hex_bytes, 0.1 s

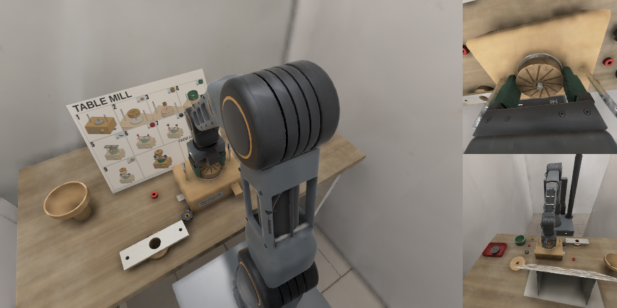R -71 554 427, 0 100 0, 86 0 51, 74. Base. Camera 662, 0 76 65, 100 0 0

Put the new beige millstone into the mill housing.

80080081480080080050F800800800
